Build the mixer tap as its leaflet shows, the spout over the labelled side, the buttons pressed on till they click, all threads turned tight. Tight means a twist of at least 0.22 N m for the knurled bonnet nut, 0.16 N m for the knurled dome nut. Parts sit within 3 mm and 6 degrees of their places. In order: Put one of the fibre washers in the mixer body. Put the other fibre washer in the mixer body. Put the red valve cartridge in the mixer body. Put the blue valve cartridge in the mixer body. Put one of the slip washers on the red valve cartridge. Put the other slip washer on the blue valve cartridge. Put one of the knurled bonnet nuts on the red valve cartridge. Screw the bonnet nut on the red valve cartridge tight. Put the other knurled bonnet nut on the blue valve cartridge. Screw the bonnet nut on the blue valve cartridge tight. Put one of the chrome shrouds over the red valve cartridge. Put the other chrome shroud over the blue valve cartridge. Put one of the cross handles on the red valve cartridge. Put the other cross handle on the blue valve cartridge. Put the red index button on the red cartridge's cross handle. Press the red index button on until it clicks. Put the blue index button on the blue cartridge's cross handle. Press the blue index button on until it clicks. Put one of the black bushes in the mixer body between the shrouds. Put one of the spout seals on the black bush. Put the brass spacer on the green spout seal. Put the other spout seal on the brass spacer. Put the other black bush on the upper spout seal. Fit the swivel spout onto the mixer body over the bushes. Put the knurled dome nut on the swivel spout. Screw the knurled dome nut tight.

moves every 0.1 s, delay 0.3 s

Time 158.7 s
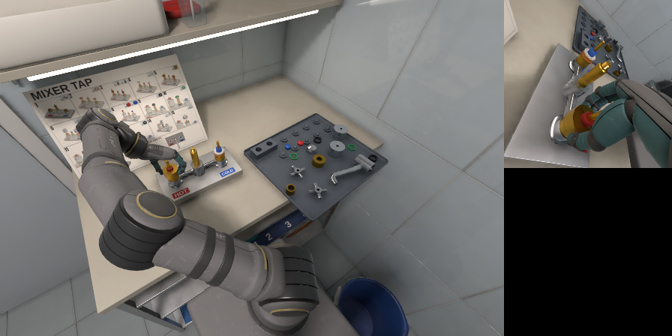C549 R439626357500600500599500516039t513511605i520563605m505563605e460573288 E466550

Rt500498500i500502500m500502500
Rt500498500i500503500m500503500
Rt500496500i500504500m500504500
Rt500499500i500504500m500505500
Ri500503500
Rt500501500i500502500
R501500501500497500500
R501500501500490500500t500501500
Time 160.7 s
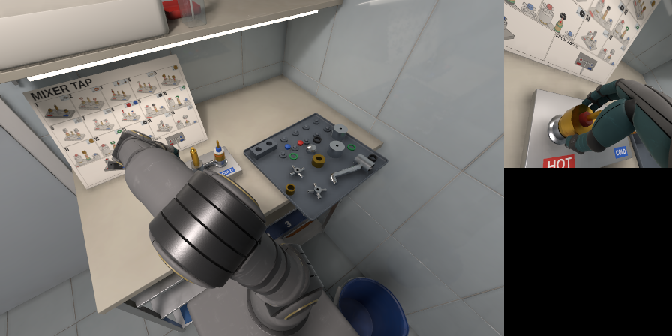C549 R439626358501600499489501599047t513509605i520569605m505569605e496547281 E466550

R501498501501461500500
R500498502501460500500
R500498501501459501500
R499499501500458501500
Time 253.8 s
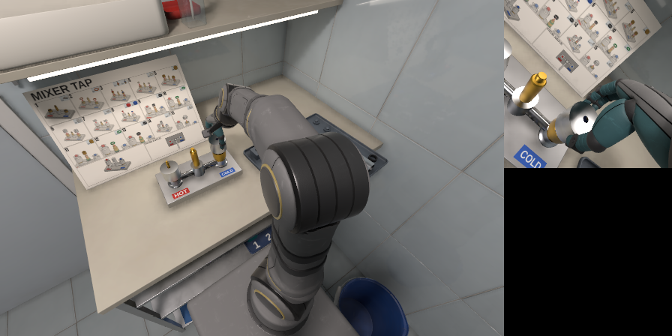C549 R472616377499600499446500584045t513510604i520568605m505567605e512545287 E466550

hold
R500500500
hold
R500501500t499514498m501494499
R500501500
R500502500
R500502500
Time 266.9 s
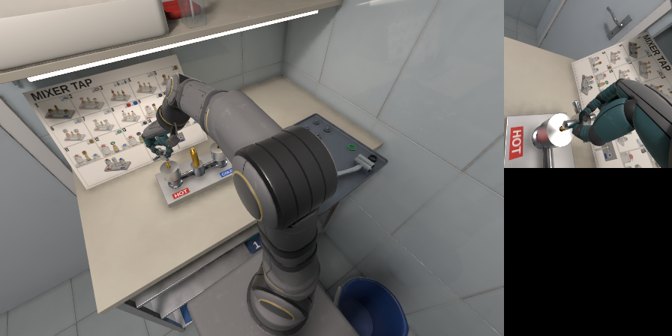C549 R439609357500600500403500525008t513526604i513554605m505538553e505546289 E466550

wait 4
R501500501
hold
hold
hold
R501500500500501500500
R501501500500507500500
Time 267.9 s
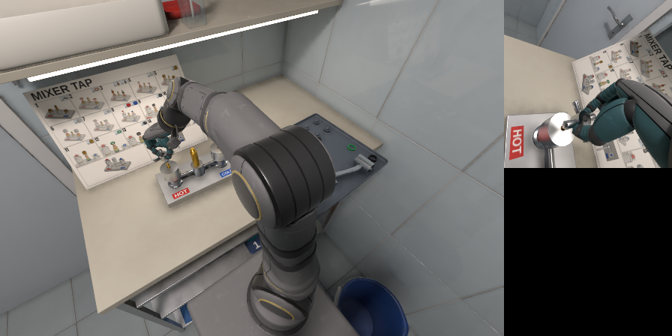C549 R439610358499600500403499525008t513526604i513554605m505538553e505546289 E466550

R501503500500513501500
R501505500500512501500
R501506500
R501506500
R500506500
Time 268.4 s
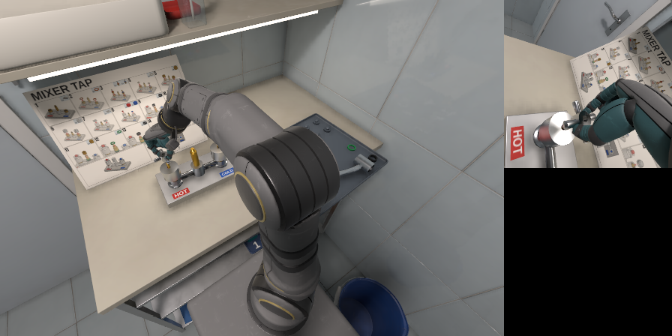C549 R439610357499600501406499533008t513526604i513554605m505538553e507545288 E466550

R500506500
R500505501
R500503501
R500503501
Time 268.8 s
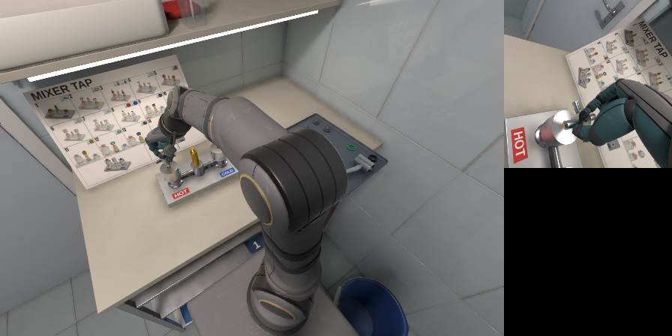C549 R439612357499600501407499537008t513526604i513554605m505538553e507545288 E466550

R500504501t503514496i502485495m500500499
R500505501
R500506501
R501506500
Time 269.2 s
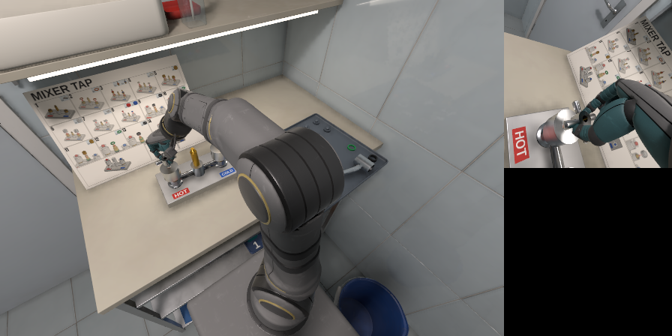C549 R439614357499600501407499537008t513526604i513554605m505538553e507545288 E466550

R501506500
R501506500
R500506501
R500506501
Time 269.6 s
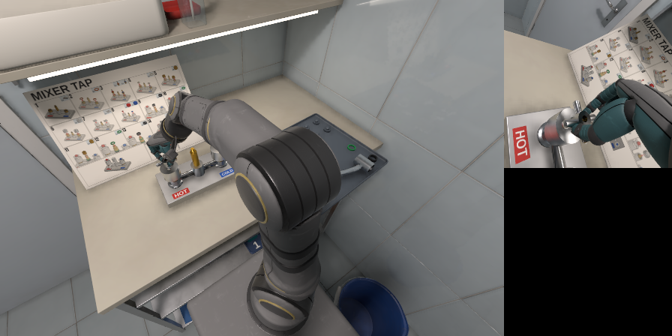C549 R439616357499600501407499537008t514526604i513554605m505537552e506545288 E466550

hold
hold
hold
Rt501514496
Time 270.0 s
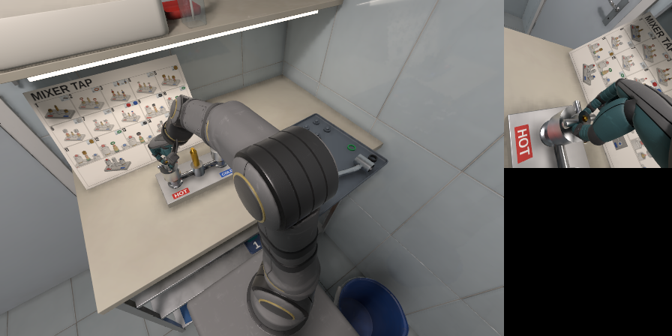C549 R439618357499600501407499537008t514526604i513554605m505537552e505546289 E466550

hold
hold
Rt500512496i502488496
Rt500504499i501495499
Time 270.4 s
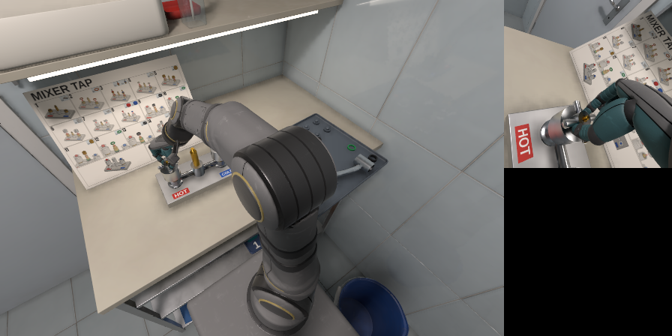C549 R439618357499600501407499537008t514525604i513554605m505537552e505546289 E466550

Rt500499500i500501500
Rt501499500
Rt501499500i500502500
Rt501498500i500502500
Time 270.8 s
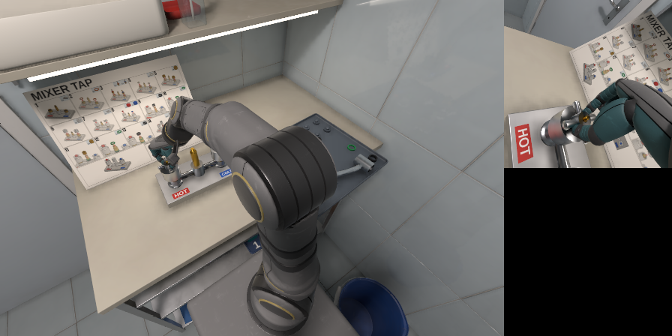C549 R439618357499600501407499537009t513524604i513555605m505537552e505546289 E466550

Rt500494500i500505500m500500501
Rt500493500i500506500m500499505
Rt499494500
Rm500500505
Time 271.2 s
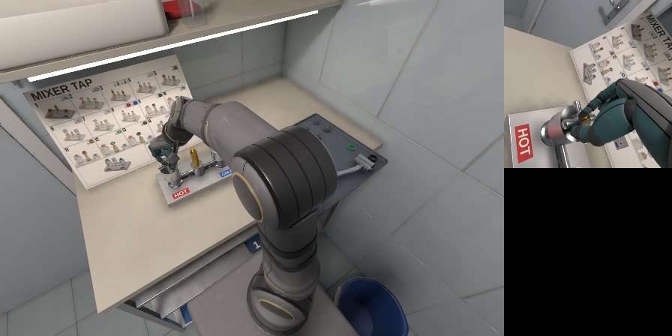C549 R439618357499600501407499537013t514522604i513558605m505537552e505546289 E466550

Rm500500505
R500495501m500500505
R501489501499500499500
R504481501497501497500
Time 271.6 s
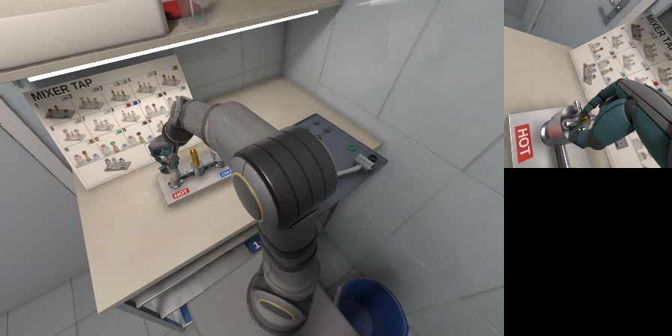C549 R439618357499600501407499537021t513516604i513563605m505537558e505546289 E466550

R509475501494502495500
R521474500490503491500
R533475500486504488500
R547481500483504487500
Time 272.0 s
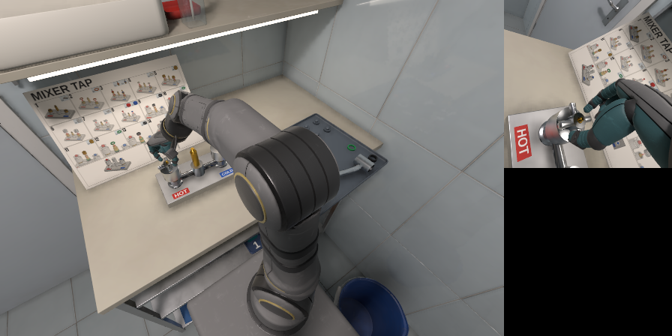C549 R440613357501600498407502538021t513516604i513563605m505536562e506545288 E466550

R557487500481505487500
R564495500480505489500
R568500499480506491500
R569504499480506494500
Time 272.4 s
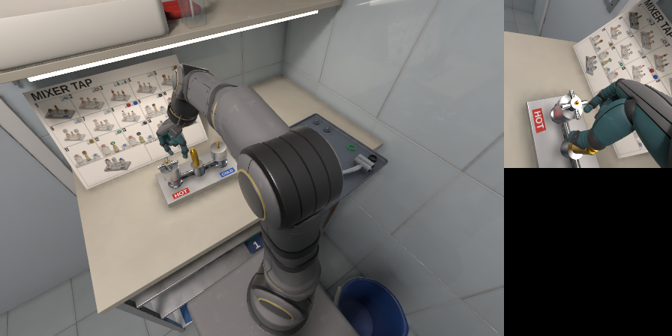C549 R454606357514597481411521540021t513516604i513563605m505536562e507545289 E466550

R569507498482506497500
R570509498485506501500
R570511497488507504500
R570513497493507507500
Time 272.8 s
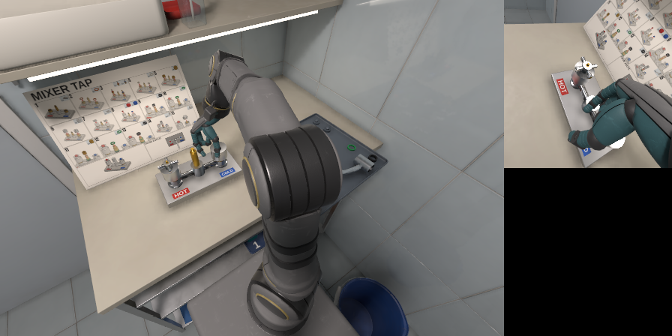C549 R476607355519589459415536539021t513516604i513563605m505536562e508546291 E466550

R569514496498507509500
R568515496504507510500
R568516495509507510500
R567518495514507509500
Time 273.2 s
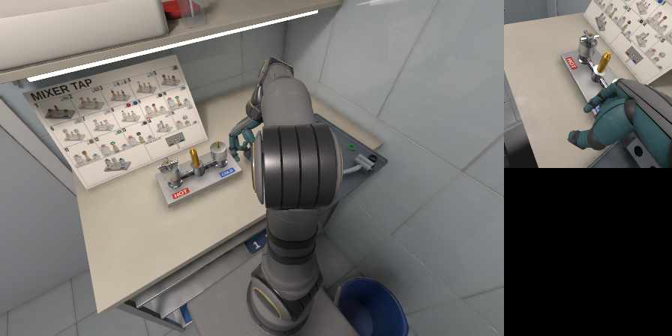C549 R499611354509586449416534542021t513516604i513563605m505536562e510546293 E466550

R567520494518506507500
R565522493521506504500
R563524493523505501500
R558526494523505497500e504501504
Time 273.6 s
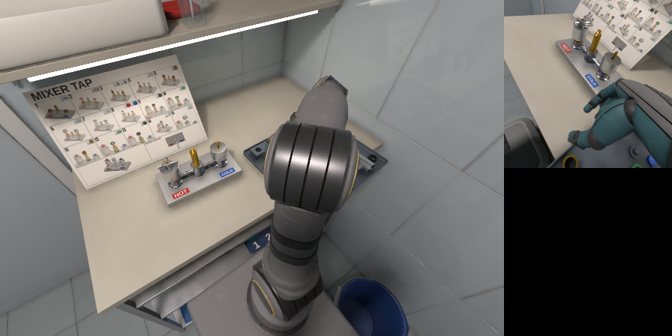C549 R520617352495592461417518553021t513516604i513563605m505536562e514546292 E466550

R551527495522504495500
R540528496518503493500
R529527496515503493500
R517524498
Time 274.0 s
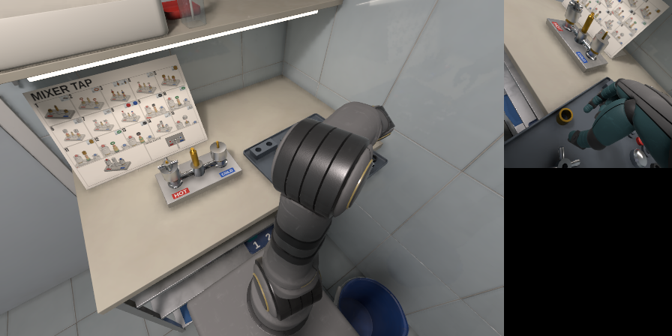C549 R540625351494599486420504560021t513516604i513563605m505536562e516546293 E466550

R508519499505501497500
R503512501
R500506501
hold
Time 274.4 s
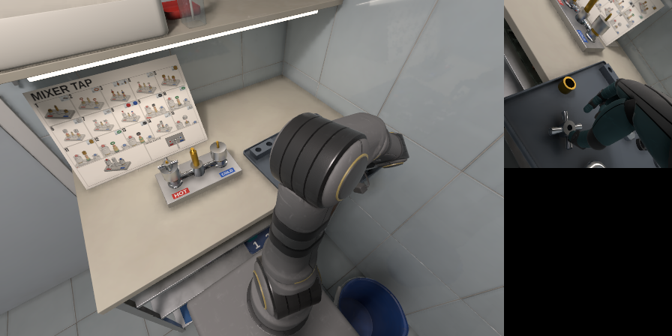C549 R548633350499600499422500563021t513516604i513563605m505536562e516547297 E466550

hold
hold
hold
hold
R499500501
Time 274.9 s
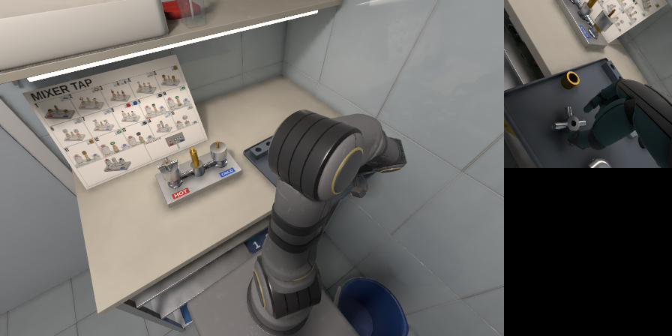C549 R548635350500600500422500563021t513516604i513563605m505536562e516547298 E466550

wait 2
R498502501500498500500
R498505501500497501500
R498511501
R499515501500498500500
R500516500
R500513500
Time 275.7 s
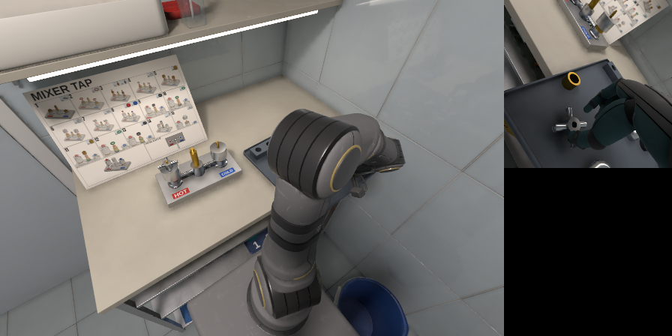C549 R547636350499600500421500561021t513516604i513563605m505536562e516548300 E466550

R500508500
hold
hold
hold
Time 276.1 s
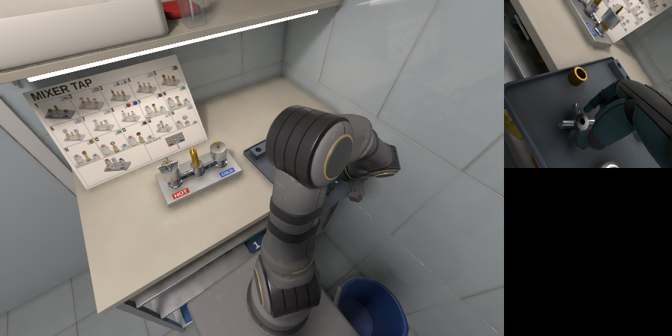C549 R547641350500600500420500560021t513516604i513563605m505536562e515549304 E466550

Rt500503500i500497500
Rt500505500i500495500
Rt500505500
Rt500505500i500495500
Rt500504500i500495500
Rt500504500i500495500
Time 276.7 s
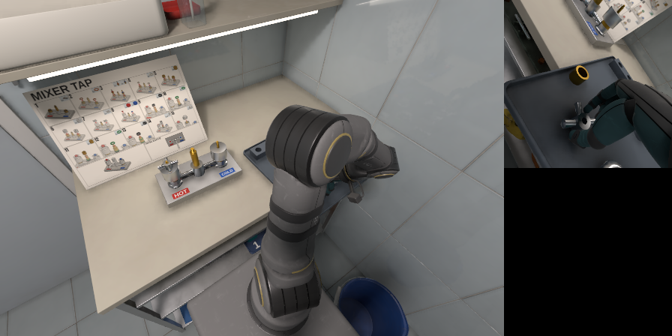C549 R547641350500600500420500560017t513519604i513560605m505536562e515549304 E466550

Rt500504500i500495500
Rt500501500i500498500
Rt500506498i501493498m500500499
Rt501512496i502487496m500500497
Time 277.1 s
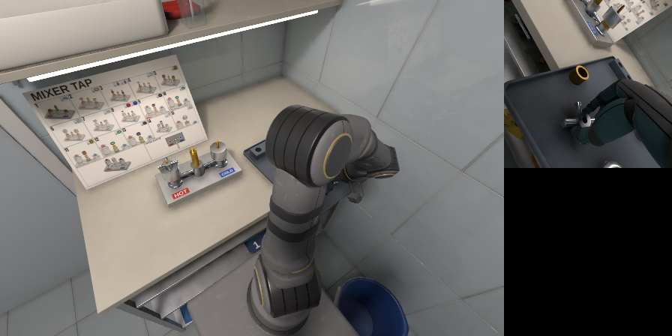C549 R547641350500600500420500560010t513523605i513555606m505536562e515549304 E466550

Rt501516495i502484494
R497495502500502500500m500500497
R494488503500504500500t501516495i503484494m500500497
R486480506500509500500
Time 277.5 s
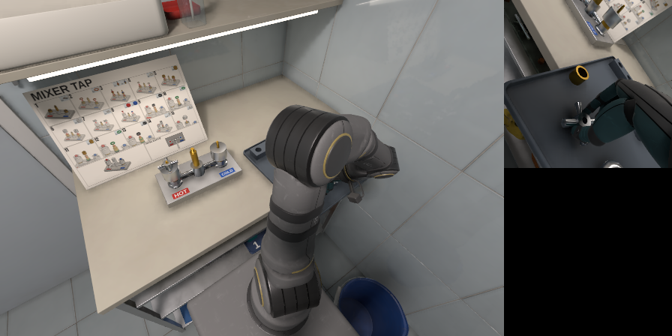C549 R547641350500600500420500560008t513524604i513553605m506537560e515549304 E466550

R476475508500512500500m500500497
R463470512500517501500i502485495
R453467516500520501500
R446464521501523500500m500500498
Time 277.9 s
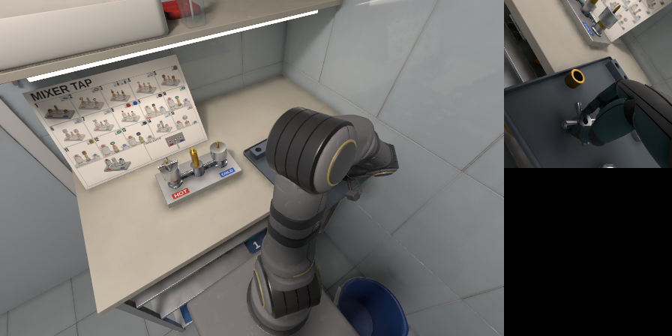C549 R545637351500600500424500565008t513524604i513553605m506537557e516546294 E466550

R442463523501525500500
R439464524501526500500
R438466523501526501500m500501498
R436469523501525501500
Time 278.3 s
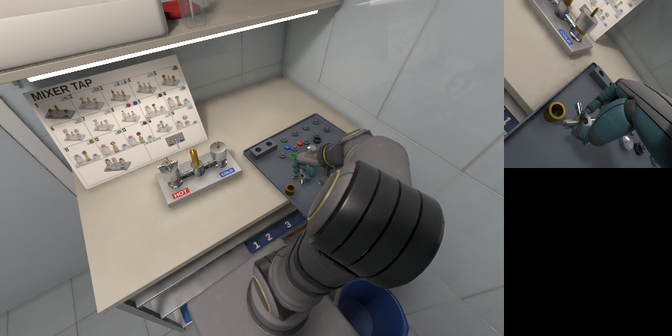C549 R530627357500600499440501580008t513524604i513553605m506537555e524546270 E466550

R435471523501525501500
R435474523500525501500
R435476523500525501500
R436479523500525501500
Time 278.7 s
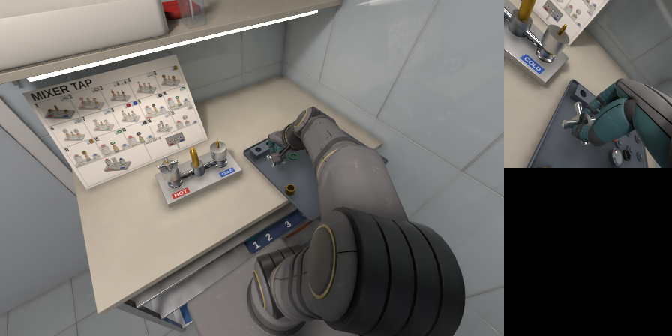C549 R510616364501600500465500594008t513524604i513553605m506538553e519546266 E466550

R438482522501525501500
R445487520501523501500
R453492517501521501500
R465499513501517501500
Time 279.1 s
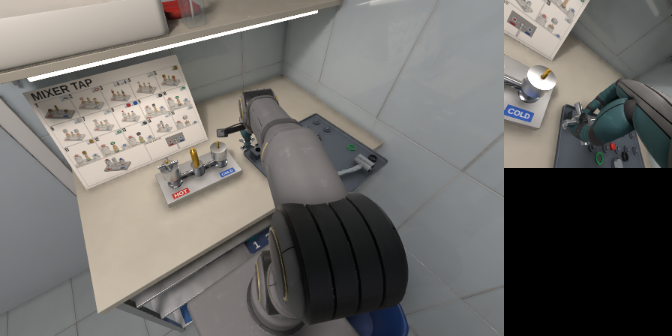C549 R489608372501600500493500600008t513525604i513553605m506538552e511545273 E466550

R475504509501514501500
R486510505
R493512503500505501500
R498510501
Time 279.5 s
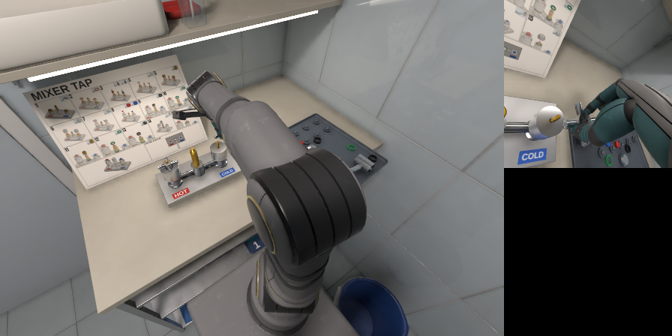C549 R475606377501600500516500599008t513525604i513553605m506538552e509545283 E466550

hold
hold
hold
hold
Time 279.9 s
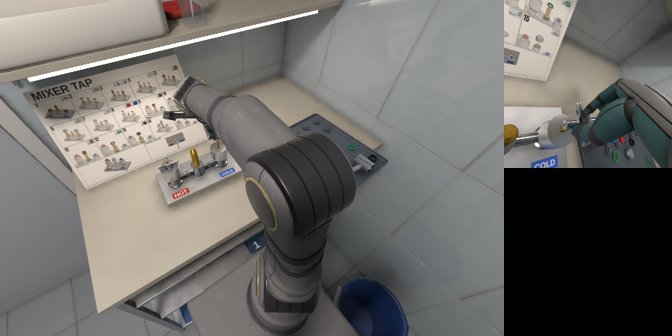C549 R472609378500600500522500598008t513525604i513553605m506538552e509545286 E466550

hold
hold
R501500501
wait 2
R501501501
R500503501499502499500
R500505501
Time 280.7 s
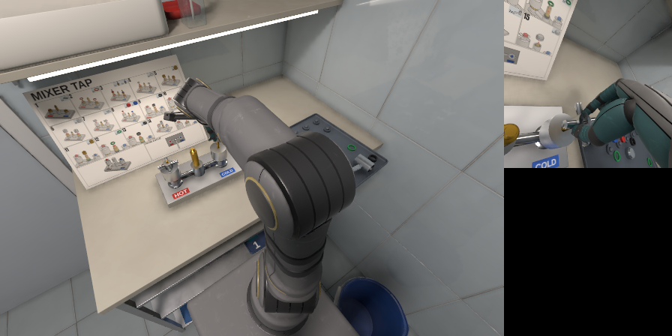C549 R472610378500600500522500598008t513525604i513553605m506538552e509545286 E466550

R499506501
R500506501
R500506500
R500506500
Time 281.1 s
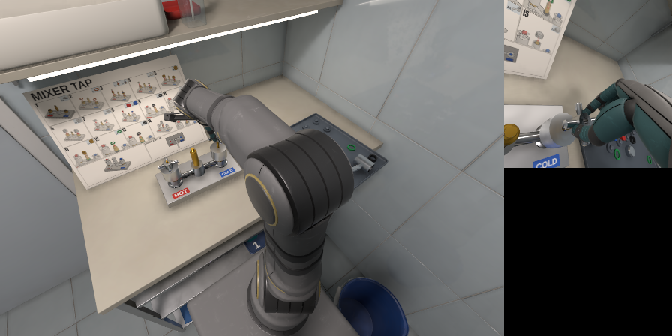C549 R472611378500600500524500597008t513525604i513553605m506538552e509545287 E466550

R500505500
R500504501
R501503501
R501504501
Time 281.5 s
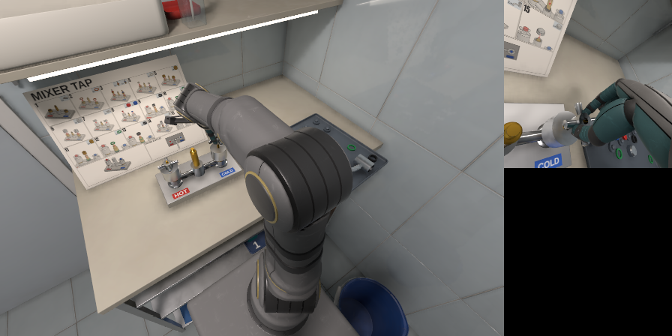C549 R472613378501600500524500597008t513525604i513553605m506538552e509545288 E466550

R501506501
R500500501
hold
hold
